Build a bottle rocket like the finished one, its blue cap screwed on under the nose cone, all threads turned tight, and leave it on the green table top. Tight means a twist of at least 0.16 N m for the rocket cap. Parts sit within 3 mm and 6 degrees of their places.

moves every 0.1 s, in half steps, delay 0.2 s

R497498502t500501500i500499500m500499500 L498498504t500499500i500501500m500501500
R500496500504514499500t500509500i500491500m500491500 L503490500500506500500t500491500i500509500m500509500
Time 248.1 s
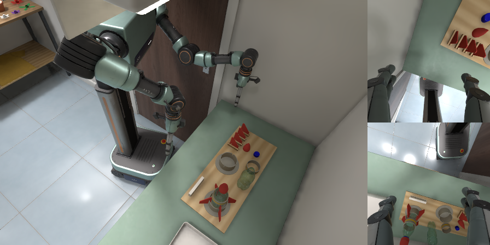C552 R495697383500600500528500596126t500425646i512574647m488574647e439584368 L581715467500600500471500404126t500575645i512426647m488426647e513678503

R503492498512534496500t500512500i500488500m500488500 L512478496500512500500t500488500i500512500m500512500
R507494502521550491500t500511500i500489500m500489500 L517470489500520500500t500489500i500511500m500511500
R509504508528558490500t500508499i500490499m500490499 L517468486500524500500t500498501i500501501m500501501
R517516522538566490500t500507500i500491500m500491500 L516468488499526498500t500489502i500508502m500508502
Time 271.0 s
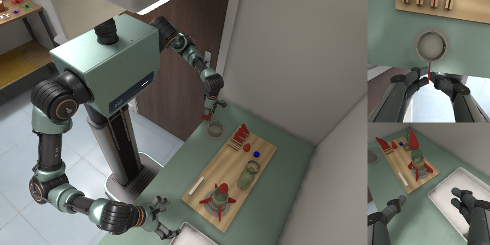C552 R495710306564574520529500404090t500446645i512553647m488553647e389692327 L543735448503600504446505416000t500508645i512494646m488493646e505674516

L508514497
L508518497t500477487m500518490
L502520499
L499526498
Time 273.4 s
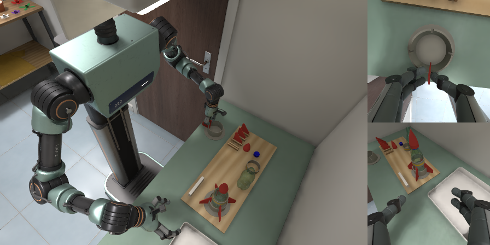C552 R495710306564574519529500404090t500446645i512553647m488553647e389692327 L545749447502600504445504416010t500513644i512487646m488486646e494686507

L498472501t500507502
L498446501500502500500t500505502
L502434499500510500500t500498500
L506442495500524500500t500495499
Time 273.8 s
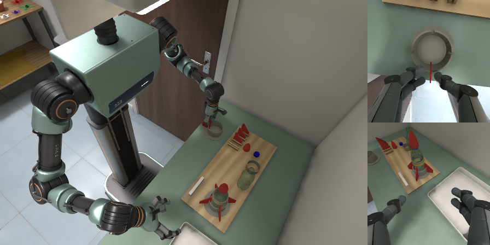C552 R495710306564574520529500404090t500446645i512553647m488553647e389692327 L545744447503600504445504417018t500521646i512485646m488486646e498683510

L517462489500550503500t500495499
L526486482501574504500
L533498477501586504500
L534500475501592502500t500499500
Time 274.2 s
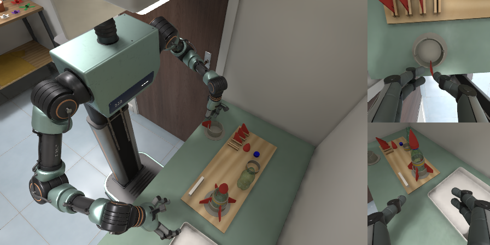C552 R495710306564574519529500404090t500446645i512553647m488553647e389692327 L548736445502600503421503439014t500516645i512485646m488486646e505681510

L532500479501592502500
L532500479501592502500
L534500478501592502500
L534500478501592502500
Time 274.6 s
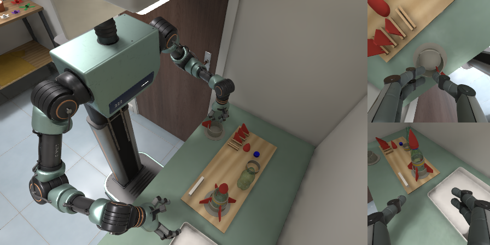C552 R495710306564574519529500404090t500446645i512553647m488553647e389692327 L556736440502600502400502499013t500516645i512485646m488486646e506687501

L533498477500592503500
L533498477500592503500
L533500477500592500500
L531500478500590500500
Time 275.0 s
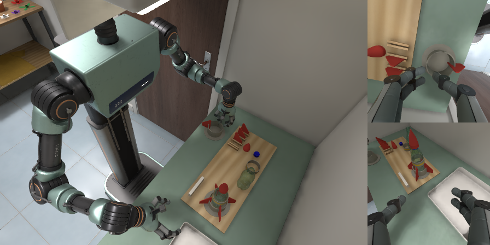C552 R495710306564574519529500404090t500446645i512553647m488553647e389692327 L563736435501600501421500562013t500516645i512485646m488486646e509692491

L532498479500590500500
L532498479500592500500
L532500479500592500500
L534500478500594500500
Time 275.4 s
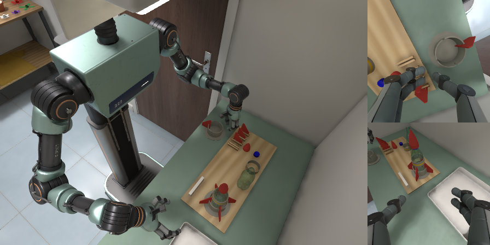C552 R495710306564574519529500404090t500446645i512553647m488553647e389692327 L570737430501600501474500597013t500516645i512485646m488486646e513694483

L534498478500590500500
L531498478500588500500
L525500483500574500500
L518500488500558500500
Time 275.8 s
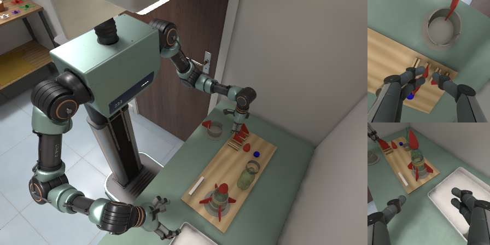C552 R495710306564574519529500404090t500446645i512553647m488553647e389692327 L577737425500600500539500592013t500516645i512485646m488486646e517694474

L511498494500532500500
hold
hold
hold
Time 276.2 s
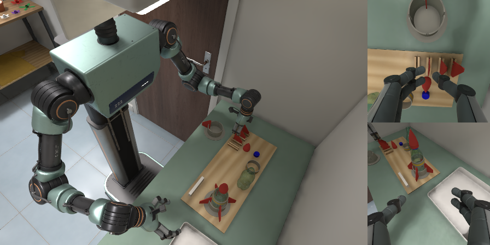C552 R495710306564574519529500404090t500446645i512553647m488553647e389692327 L580737423500600500562500578013t500516645i512485646m488486646e519694471

L498524501
L498548501
L497550502
L498538501t500496500i500504500m500503500
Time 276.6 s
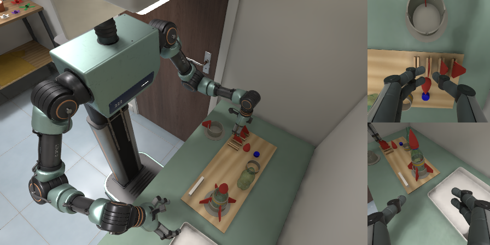C552 R495710306564574519529500404090t500446645i512553647m488553647e389692327 L580742423500600500562500578013t500516645i512485646m488486646e517695470

L498522501t500495500i500505500m500504500
hold
Lt500495500i500505500m500504500
Lt500495500i500505500m500504500
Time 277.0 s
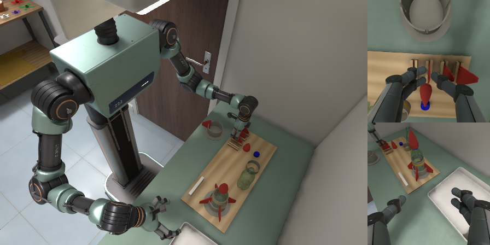C552 R495710306564574519529500404090t500446645i512553647m488553647e389692327 L580748423500600500562500578005t500511645i512489647m488489646e516696470

Lt500495500i500505500m500504500
Lt500501500i500501500m500501500
Lt500491495i500507496m500506497
Lt500482490i500514493m500513494
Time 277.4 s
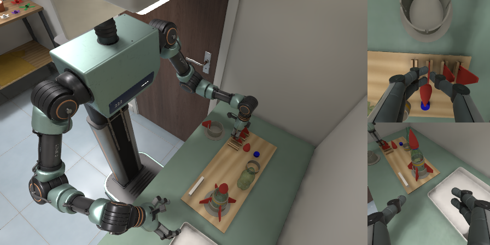C552 R495710306564574519529500404090t500446645i512553647m488553647e389692327 L580747423500600500562500579000t500509646i512492647m488491647e516696470

Lt500475485i500519490m500518491
L498494501i500518491
L498474501
L495454504499496498500t500478487
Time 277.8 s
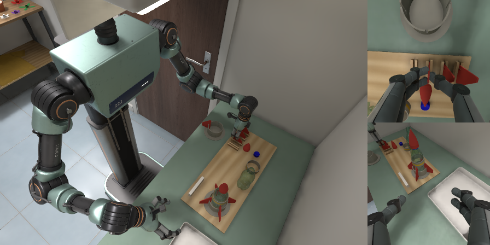C552 R495710306564574520529500404090t500446645i512553647m488553647e389692327 L580747423500600500562500579000t500507644i512493646m488493646e516696470

L481452515499476498500
L465462530499452498500
L457472539497430500500
L456480545497418500500
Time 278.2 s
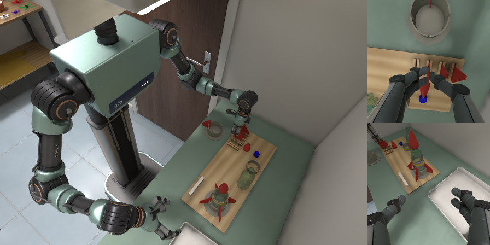C552 R495710306564574520529500404090t500446645i512553647m488553647e389692327 L577739426501600500548500588000t500507644i512493646m488493646e515694476

L463488547497412500500
L471490546496410501500
L476490547496410501500
L477492549494410499500
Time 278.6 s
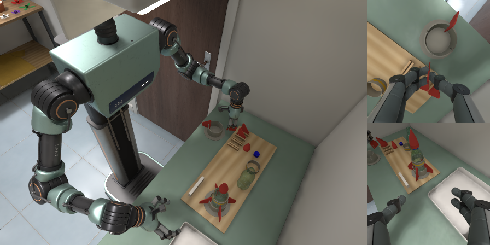C552 R495710306564574520529500404090t500446645i512553647m488553647e389692327 L569736435503600498488502599000t500507644i512493646m488493646e513689493

L474496554494412499500
L472496561496414501500
L472498555496428501500
L475498543496446501500
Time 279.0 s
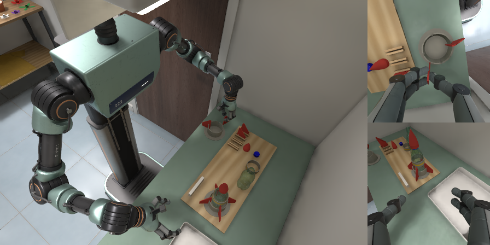C552 R495710306564574520529500404090t500446645i512553647m488553647e389692327 L563735448505600498427505568000t500507644i512493646m488493646e515672513

L483498524498470501500
hold
hold
hold
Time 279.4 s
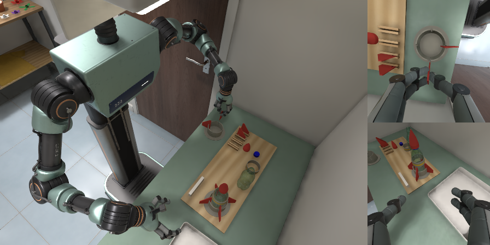C552 R495710306564574519529500404090t500446645i512553647m488553647e389692327 L561735452505600497415506553000t500507644i512493646m488493646e520657521

L493504495499498498500
L488510489
L490514487499498498500
L494520492500498500500
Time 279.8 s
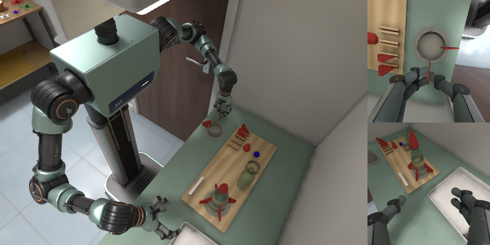C552 R495710306564574519529500404090t500446645i512553647m488553647e389692327 L560736451505600497415506552000t500507644i512493646m488493646e518661520

L496526498
L497530500
L498534501
L497538500
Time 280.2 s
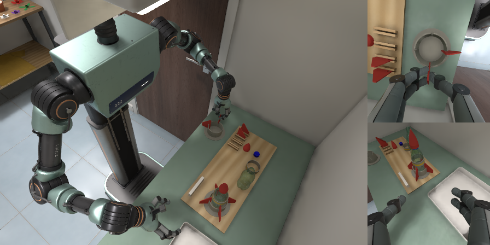C552 R495710306564574519529500404090t500446645i512553647m488553647e389692327 L559741450505600497414506552000t500507644i512493646m488493646e512671516

L497532500
L499526498
L499514498
hold
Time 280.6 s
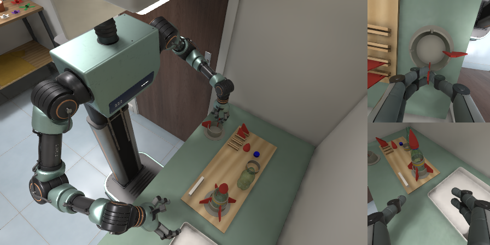C552 R495710306564574519529500404090t500446645i512553647m488553647e389692327 L559749449505600497415506552000t500507644i512493646m488493646e506678512

hold
Lt500479488m500518491
Lt500484491i500514493m500514493
Lt500494497i500505498m500505498
Lt500501500i500499500m500499500
Lt500502500i500498500m500498500
Lt500503500i500497500m500497500
Lt500504500i500496500m500496500
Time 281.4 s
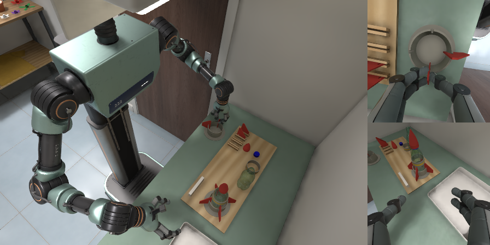C552 R495710306564574519529500404090t500446645i512553647m488553647e389692327 L559749449505600497415506552000t500508645i512492646m488491646e506679511

Lt500507501i500495500m500495500
Lt500508501
Lt500509502
Lt500508502
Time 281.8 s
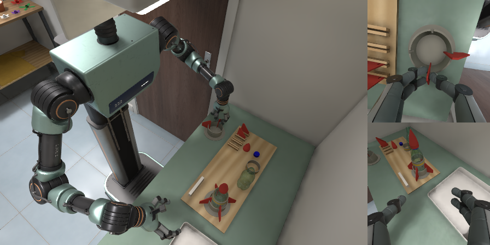C552 R495710306564574519529500404090t500446645i512553647m488553647e389692327 L559749449505600497415506552006t500511644i512487646m488487646e506679511

L497496502t500507502
L497476502t500507502
L497452502t500505502
L503436500500506500500t500499500
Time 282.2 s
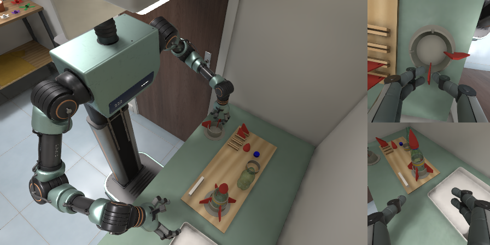C552 R495710306564574519529500404090t500446645i512553647m488553647e389692327 L559748449505600497414506552015t500518645i512486646m488485646e507677513

L508436494500516500500t500496500m500500501
L522458485503540500500
L535484477504564499500
L540498470504578499500
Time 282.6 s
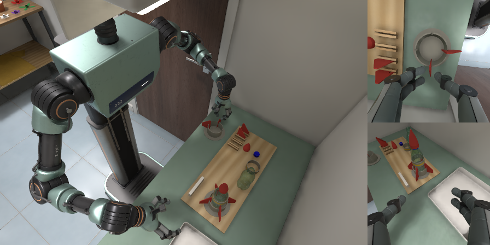C552 R495710306564574519529500404090t500446645i512553647m488553647e389692327 L560736449505600497419506559016t500518646i512486646m488485646e515669516

L544502468504582499500
L545502470506584501500
L545500470506582501500
L545500470504584499500
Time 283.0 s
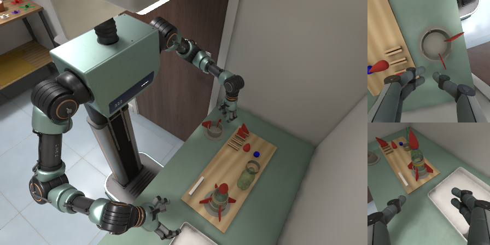C552 R495710306564574519529500404090t500446645i512553647m488553647e389692327 L569736442503600498462504593014t500516646i512486646m488485647e515683501

L545500470503584500500
L545500470503584500500
L542498472503578500500
L535498477502568499500
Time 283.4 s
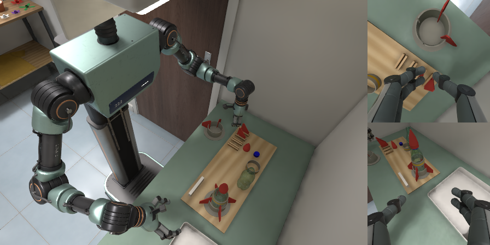C552 R495710306564574519529500404090t500446645i512553647m488553647e389692327 L579737436501600499521501598014t500516646i512486646m488485647e519689486

L525498483502550499500
L511500491502526499500
L502498499500510500500
L498498501
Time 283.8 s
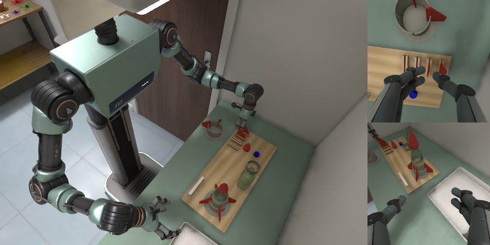C552 R495710306564574519529500404090t500446645i512553647m488553647e389692327 L586737431500600500560500580014t500516646i512486646m488485647e523690478

hold
L498504501
L498524501
L498544501
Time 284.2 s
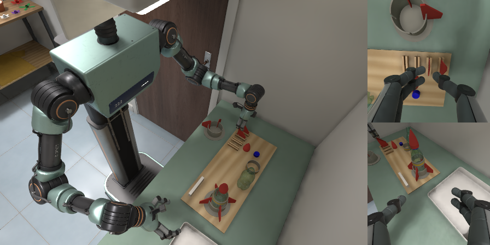C552 R495710306564574519529500404090t500446645i512553647m488553647e389692327 L586737431500600500562500578014t500516646i512486646m488485647e523690478

L498548501
L498540501t500495499i500504500m500505499
L498522501t500494499m500506499
Lt500494500i500505500m500506500
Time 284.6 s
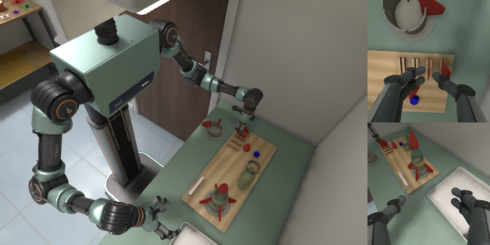C552 R495710306564574519529500404090t500446645i512553647m488553647e389692327 L586746431500600500562500578013t500515646i512486646m488486647e520692476

Lt500495500i500505500m500505500
Lt500496500i500505500m500504500
Lt500495500i500505500m500505500
Lt500496498i500503499m500503499
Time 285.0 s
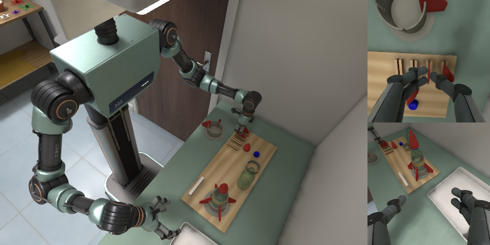C552 R495710306564574519529500404090t500446645i512553647m488553647e389692327 L586748431500600500562500578002t500510646i512491647m488491647e520692475

Lt500487493i500509495m500510495
Lt500478487i500516491m500517491
Lt500476485i500518490m500519489
L498494501t500477486m500519490
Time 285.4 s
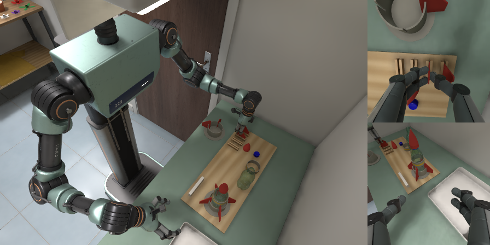C552 R495710306564574519529500404090t500446645i512553647m488553647e389692327 L586747431500600500562500578000t500508645i512493646m488493646e520692476

L498476501
L497458502500502500500
L481454502500518500500
L463460501501536502500
